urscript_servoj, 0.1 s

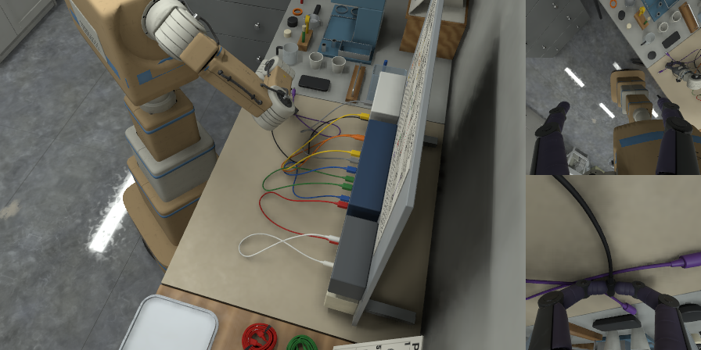R joints 34 37 -67 97 -45 -55 15, 381 -225 -4, 38 4 -92, -11 99 0, 7, tips 0 -15 126, 0 9 126. L joints 161 -3 -147 73 -83 82 -141, 358 198 556, 0 0 -100, 0 -100 0, 126, tips 0 75 146, 0 -74 147. Torso joints 580. Base. Camera -298 -1099 1177, 31 48 -82, 82 -57 -3
servoj([0.5859, 0.6453, -1.1766, 1.6949, -0.7881, -0.9568, 0.2556]) # right
rq_move(240) # right
set_thumb([0.000, -0.015, 0.126]) # right
set_index([0.000, 0.009, 0.126]) # right
servoj([2.8033, -0.0553, -2.5596, 1.2686, -1.4518, 1.4268, -2.4522]) # left
rq_move(0) # left
set_thumb([0.000, 0.075, 0.146]) # left
set_index([0.000, -0.074, 0.147]) # left
set_torso([0.580])
set_base([0.000, 0.000, 0.0000])

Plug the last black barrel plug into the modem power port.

servoj([0.5815, 0.6447, -1.1905, 1.6828, -0.7566, -0.9459, 0.2349]) # right
rq_move(254) # right
set_thumb([0.000, -0.001, 0.120]) # right
set_index([0.000, -0.011, 0.114]) # right
servoj([2.8046, -0.0584, -2.5654, 1.2671, -1.4490, 1.4319, -2.4540]) # left
set_base([0.000, 0.000, -0.0002])
